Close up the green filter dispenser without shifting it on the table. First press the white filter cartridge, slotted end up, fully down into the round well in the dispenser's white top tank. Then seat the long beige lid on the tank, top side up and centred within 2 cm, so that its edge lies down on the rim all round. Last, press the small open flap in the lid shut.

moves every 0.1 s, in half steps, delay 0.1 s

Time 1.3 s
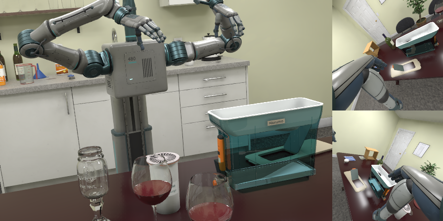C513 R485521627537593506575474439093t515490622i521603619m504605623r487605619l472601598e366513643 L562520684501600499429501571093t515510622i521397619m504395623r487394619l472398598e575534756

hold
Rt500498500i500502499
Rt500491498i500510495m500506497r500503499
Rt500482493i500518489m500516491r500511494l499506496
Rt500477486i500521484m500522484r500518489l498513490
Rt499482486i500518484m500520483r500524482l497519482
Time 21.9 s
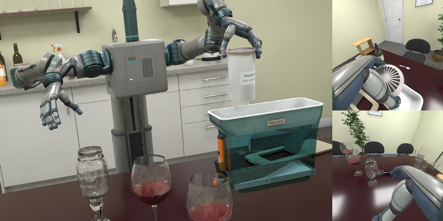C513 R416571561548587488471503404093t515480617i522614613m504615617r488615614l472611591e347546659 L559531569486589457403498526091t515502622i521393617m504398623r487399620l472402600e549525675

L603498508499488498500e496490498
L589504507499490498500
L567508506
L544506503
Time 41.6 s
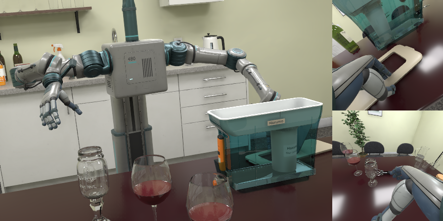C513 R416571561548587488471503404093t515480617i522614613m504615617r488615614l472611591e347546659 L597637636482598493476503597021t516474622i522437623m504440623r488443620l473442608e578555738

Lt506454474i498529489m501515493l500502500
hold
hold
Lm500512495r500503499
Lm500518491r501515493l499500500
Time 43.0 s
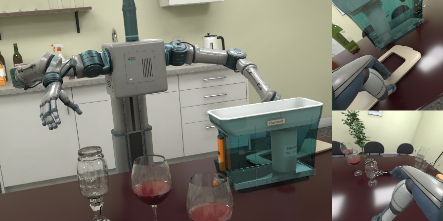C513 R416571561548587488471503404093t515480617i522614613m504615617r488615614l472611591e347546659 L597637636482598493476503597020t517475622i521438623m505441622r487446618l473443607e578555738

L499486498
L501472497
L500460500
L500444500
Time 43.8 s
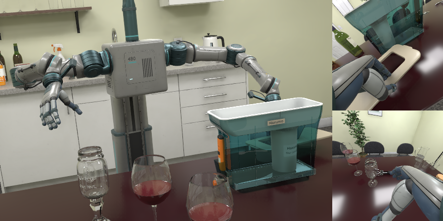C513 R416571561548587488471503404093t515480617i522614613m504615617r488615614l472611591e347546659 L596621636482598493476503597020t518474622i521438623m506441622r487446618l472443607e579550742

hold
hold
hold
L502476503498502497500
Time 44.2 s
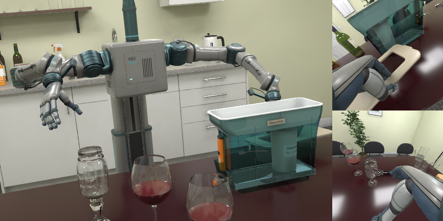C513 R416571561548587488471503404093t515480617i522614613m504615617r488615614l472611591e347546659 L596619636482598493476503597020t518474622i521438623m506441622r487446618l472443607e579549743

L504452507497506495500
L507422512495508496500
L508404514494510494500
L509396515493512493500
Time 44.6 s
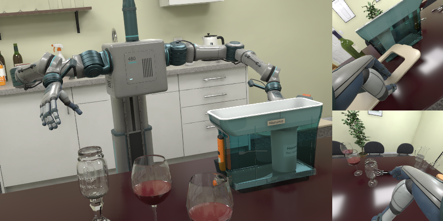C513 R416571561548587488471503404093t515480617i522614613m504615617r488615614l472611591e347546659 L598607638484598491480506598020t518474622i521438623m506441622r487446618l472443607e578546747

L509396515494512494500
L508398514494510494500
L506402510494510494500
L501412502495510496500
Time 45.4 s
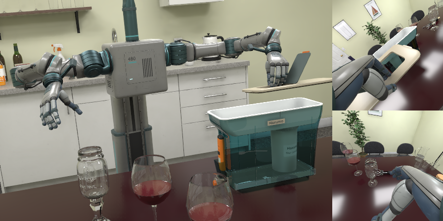C513 R416571561548587488471503404093t515480617i522614613m504615617r488615614l472611591e347546659 L598568638490598485496515599020t518474622i521438623m506442622r487447618l472443607e577541751

L464472440499504498500e510506447
L455484429502502499500e510504435
L449492421502502499500e507502428
L447500413502502499500e502502422
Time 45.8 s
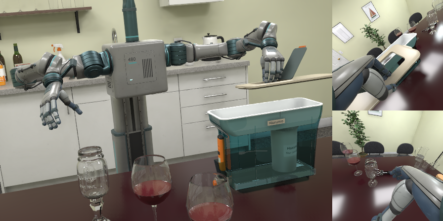C513 R416571561548587488471503404093t515480617i522614613m504615617r488615614l472611591e347546659 L589563624489598486499514599020t519474622i521438623m506442622r487447618l472443607e579541739

L445502409502502499500e497502415
L443502411e490500415
L444502412502500499500e485498413
L443502411502500499500e478498410
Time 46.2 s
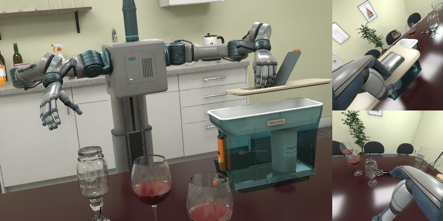C513 R416571561548587488471503404093t515480617i522614613m504615617r488615614l472611591e347546659 L579564607489599488500512599020t519474622i521438623m506442622r487447618l472443607e579542721

L444504412502500499500
L449504416
L455506427501500497500
L467512445
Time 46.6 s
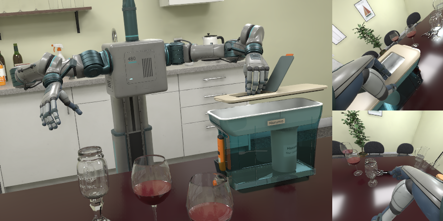C513 R416571561548587488471503404093t515480617i522614613m504615617r488615614l472611591e347545659 L565565586488599491500510600020t519474622i521438623m506442622r487447618l472443607e572540701

L477514462500500500500
L485512476500500500500
L491510485
hold
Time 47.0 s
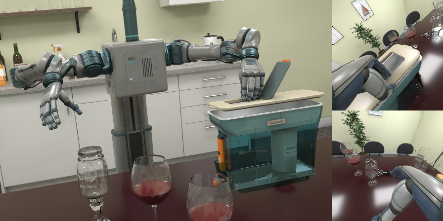C513 R416571561548587488471503404093t515480617i522614613m504615617r488615614l472611591e347545659 L561568578488599492501508600020t519474622i521438623m506442622r487447618l472443607e567540692

hold
hold
hold
hold
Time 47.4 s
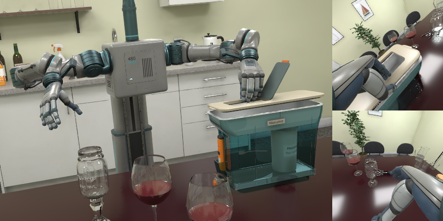C513 R416571561548587488471503404093t515480617i522614613m504615617r488615614l472611591e347546659 L560568578488599491501509600020t519474622i521438623m506442622r487447618l472443607e567540691

L499502498502500499500
L499510498503500498500
L499514498
L500514500
L500510500
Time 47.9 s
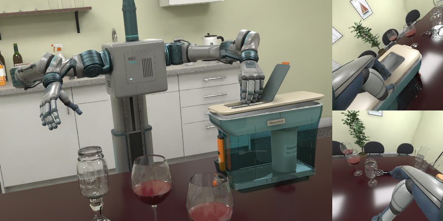C513 R416571561548587488471503404093t515480617i522614613m504615617r488615614l472611591e347546659 L560570578489599493500507600020t519474622i521438623m506442622r487447618l472443607e566540690

L500504500
L498502501
L497502499502500499500
L497502502
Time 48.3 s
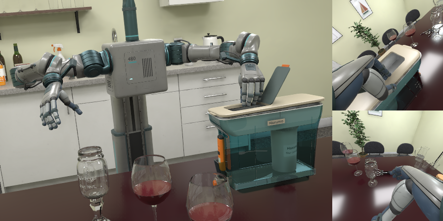C513 R416571561548587488471503404093t515480617i522614613m504615617r488615614l472611591e347546659 L560572578489599493501507600020t519474622i521438623m506442622r487447618l472443607e566541691

L495502503502500499500
L493502504
L492502502503500501500
L494502501504500502500
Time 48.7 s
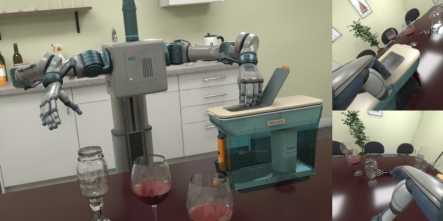C513 R416571561548587488471503404093t515480617i522614613m504615617r488615614l472611591e347546659 L559573578489599495500506600020t519474622i521438623m506441622r487447618l472443607e566541691

L496502500507500503500
L496502500507500503500
L496502500505500501500
L497502499
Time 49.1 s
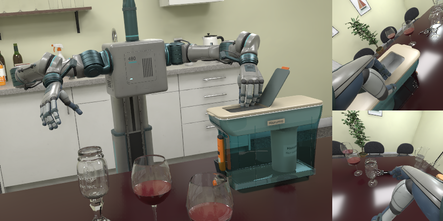C513 R416571561548587488471503404093t515480617i522614613m504615617r488615614l472611591e347546659 L559573578486599498500502600020t518474622i521438623m506441622r487447618l472443607e565540689

L499502498
L501502497
L503502498
L503502498
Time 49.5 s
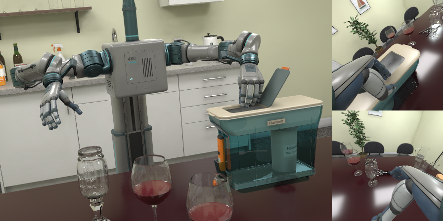C513 R416571561548587488471503404093t515480617i522614613m504615617r488615614l472611591e347546659 L559573578486599499500501600020t519475622i521438623m506442622r487447618l472443607e564540688

L505502497
hold
L503502498499500498500
L502502499
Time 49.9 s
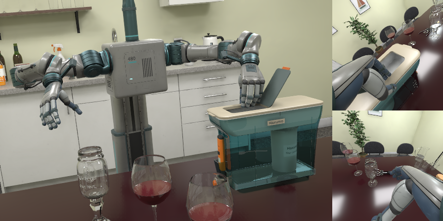C513 R416571561548587488471503404093t515480617i522614613m504615617r488615614l472611591e347546659 L559573578486599499500501600020t519475622i521438623m506442622r487447618l472443607e564540687

L500502500
L498502501
L497502502
L497502502
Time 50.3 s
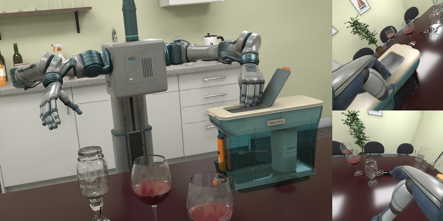C513 R416571561548587488471503404093t515480617i522614613m504615617r488615614l472611591e347546659 L559573578486599499500501600020t519475622i521438623m506442622r487447618l472443607e564540688

hold
hold
L500500500t501463483i499521493m500511494r501507497
L500502500500500500500t500487496i500507498m500504498r500502499
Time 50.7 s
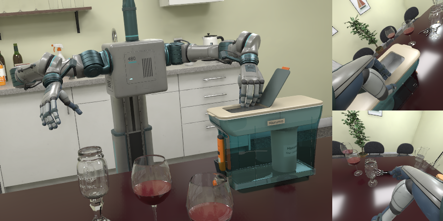C513 R416571561548587488471503404093t515480617i522614613m504615617r488615614l472611591e347546659 L559573578486599499500501600020t519475622i521438623m506442622r487447618l472443607e564540688

L498502501t500501500i500499500m500499500r500499500l500499500
Lt500503500i500497500m500497500r500497500l500496500
Lt500505500i500496500m500495500r500495500l500494500
Lt498509499i500487500m500485500r500484501l499485500
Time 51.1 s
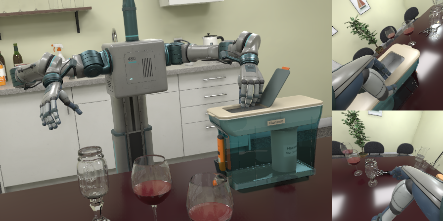C513 R416571561548587488471503404093t515480617i522614613m504615617r488615614l472611591e347546659 L559573578486599499500501600024t519477622i521435623m506439622r487445618l472442608e564540688

Lt497506500i500487500m499486501r500481501l500487500
L500500500t497502500i500493500m499490500l500487500
Lt498498500m499497500
Lt499497500i500502500m499500500l500496499
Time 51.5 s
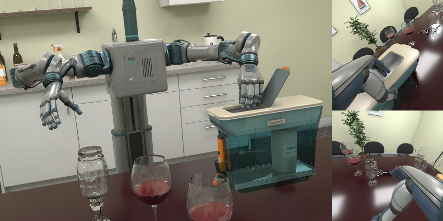C513 R416571561548587488471503404093t515480617i522614613m504615617r488615614l472611591e347546659 L559573578486599499500501600044t517483622i521423623m505426623r487429619l472428608e565540688

hold
hold
Lr501500500
hold
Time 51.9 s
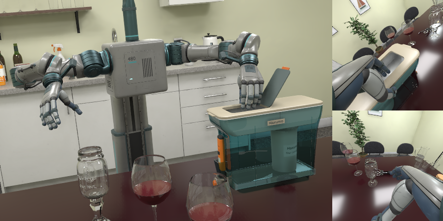C513 R416571561548587488471503404093t515480617i522614613m504615617r488615614l472611591e347546659 L559573578486599499500501600041t515481622i521425623m504425623r487425619l472423607e565540688

hold
L500486500498498501500t500494500i500505500m500505500r500505500l500506500
L501470502494494501500
L506460506488490503500i500505500m500505500r500505500l500506500
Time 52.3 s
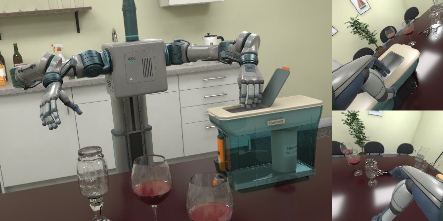C513 R416571561548587488471503404093t515480617i522614613m504615617r488615614l472611591e347546659 L559572578486599498500501600039t515480622i521426623m504426623r488426619l472424607e565539689

L513458513483484506500t500496500i500505500m500505500r500505500l500508500
L522468521479480508500t499496500i500505500m500505500r500505500
L532484530476478507500t499496500i500505500m500505500r500505500l500506500e538514566
L537492534474476507500t500495500i500505500m500505500r500505500l500504500
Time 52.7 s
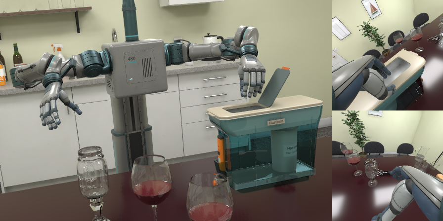C513 R416571561549587488471503404093t515480617i522614613m504615617r488615614l472611591e347546659 L562564580484597485488513598026t515473622i521432623m504433623r488433619l472434608e570538697

L539492533474476507500t500495500i500505499m500505500r500505500l500504500
L540496532475476508500t500495500i500505499m500505500r500505500
L541494529475476508500t500495500i500504499m500505500r500505500l500503500
L545496524476480507500t500495500i500501500m500505500r500505500l500503500
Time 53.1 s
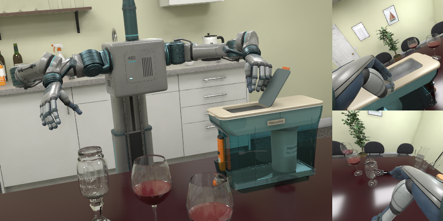C513 R416571561549587488471503404093t515480617i522614613m504615617r488615614l472611591e347545659 L570562586484591463469531590014t515468622i521439622m504439623r488439619l473439608e577541712

L552496515478482506500t500495500m500505500r500505500l500503500
L562500502483484506500t500495500m500505500r500505500l500504500
L566502485486486504500t500495500i500501500m500505500r500505500l500504500e499516498
L555502464490490503500t500495500i500497501l500504499
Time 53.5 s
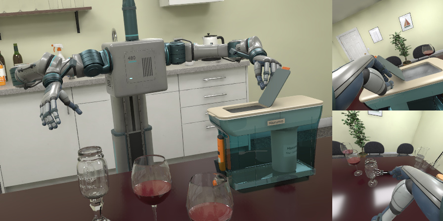C513 R416571561549587488471503404093t515480617i522614613m504615617r488615614l472611591e347545659 L582561589486583446455543578005t515462622i521440622m504445623r488445619l473442608e579542721

L535500446494494501500t500498500i500498501m500501500r500501500l500502500
L507488442t500494498i500502500m500502499r500501500l500502500
L481478450t501490495i500507498m500504498
L460464466501500495500t502486493i500509498m500505498
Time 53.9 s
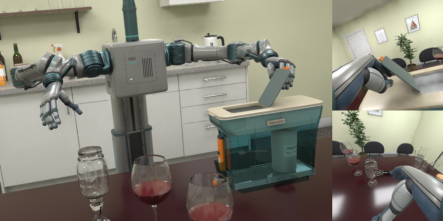C513 R416571561548587488470503405093t515480617i522614613m504615617r488615614l472611591e347546659 L590560579487580442451546574000t515458622i521438623m504448623r488448619l473446607e577544712

L447460478504500491500
L435464481503500489500t500498500i499500500m500501500e492490475
L431476479504500488500t499501501i499500500e488494472
L428490478504500488500e487494471
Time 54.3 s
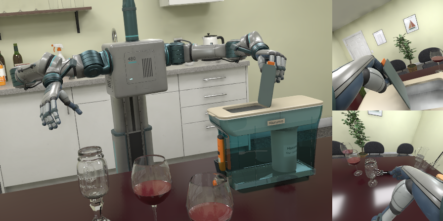C513 R416571561548587488471503404093t515480617i522614613m504615617r488615614l472611591e347545659 L579552573492582443453547575000t516453620i521442622m504450622r488448619l473447607e574541705

L428502478506500487500e485498467
L429516480506500487500t500497499i500502500e484502470
L433528482504500488500t501492497i500505499m500503499
L441542484504500488500t501489495i500507498m500503498
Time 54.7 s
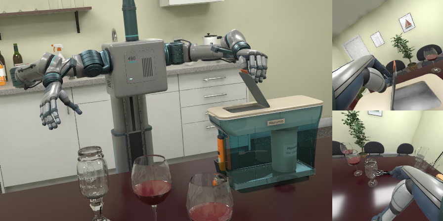C513 R416571561548587488471503404093t515480617i522614613m504615617r488615614l472611591e347545659 L564552569500584446458549577000t516454620i520442622m504450623r488448619l473447607e571540698

L448550485504500488500
L462550488t501490495m501503498
L474544492502500496500
L485534498t500494498i500505499m501502500
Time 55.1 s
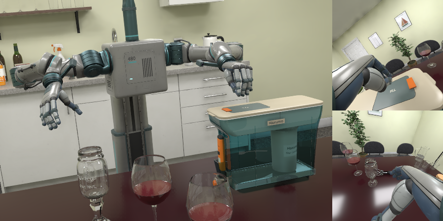C513 R416571561548587488471503404093t515480617i522614613m504615617r488615614l472611591e347545659 L553562565506586449461550578000t516451620i521442622m504451622r488448619l473447607e568543693

L490524499t499501501i500501500m500500501
L495512499t499502500
Lt499501500i500501500
Lm500500499
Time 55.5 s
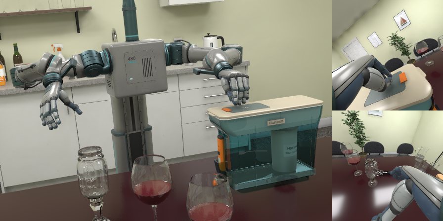C513 R416571561548587488471503404093t515480617i522614613m504615617r488615614l472611591e347545659 L551568565507586449462549578000t516453621i521442622m504450623r488448619l473447607e567544692

hold
Lt499499500
L500506500t500499500i500502500
L500510500
L500512500
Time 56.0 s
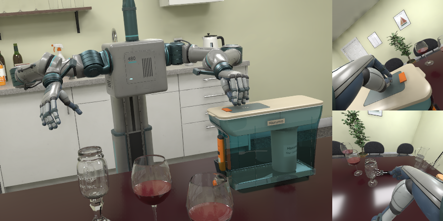C513 R416571561548587488471503404093t515480617i522614613m504615617r488615614l472611591e347545659 L551568565507586449462549578000t516453621i521442622m504450622r488448619l473447607e567545692

L500512500t499499500
L500512500
L500512500
L500516500t500494497i499504499m500502499
